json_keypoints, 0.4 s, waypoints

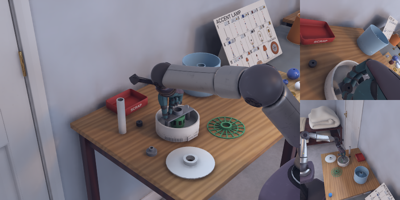R 555 115 96, -1 1 -100, 53 -85 -1, 16, tips 15 30 124, 23 61 125, 5 62 125, -10 41 58, -22 41 52. Base. Camera -273 967 867, 63 -59 -52, -69 -72 -2
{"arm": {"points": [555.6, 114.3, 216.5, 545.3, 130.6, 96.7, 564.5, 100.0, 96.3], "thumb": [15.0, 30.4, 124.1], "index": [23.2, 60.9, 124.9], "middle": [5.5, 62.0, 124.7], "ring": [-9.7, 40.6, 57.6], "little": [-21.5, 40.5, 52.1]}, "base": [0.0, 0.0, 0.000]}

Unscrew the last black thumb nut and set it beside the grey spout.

{"arm": {"points": [554.3, 114.9, 216.4, 543.4, 116.0, 96.4, 564.6, 114.7, 96.4], "thumb": [17.0, 51.4, 116.9], "index": [21.9, 52.3, 122.0], "middle": [5.3, 53.2, 121.1], "ring": [-10.2, 41.8, 56.4], "little": [-21.5, 41.4, 51.4]}, "base": [0.1, 0.0, 0.000]}
